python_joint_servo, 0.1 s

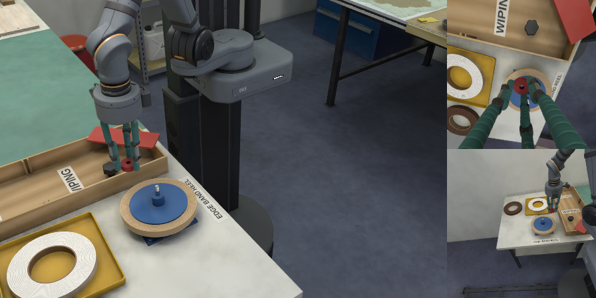R joints 78 -15 16 124 -12 46 -130, 224 -415 151, 0 -1 -100, -82 57 -1, 35. Torso joints 740. Base. Camera 1052 -700 833, -66 45 -61, 56 83 0
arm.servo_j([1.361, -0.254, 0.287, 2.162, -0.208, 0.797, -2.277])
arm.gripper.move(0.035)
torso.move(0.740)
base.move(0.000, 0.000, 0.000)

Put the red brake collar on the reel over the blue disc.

arm.servo_j([1.268, -0.276, 0.289, 2.175, -0.196, 0.779, -2.166])
arm.gripper.move(0.022)
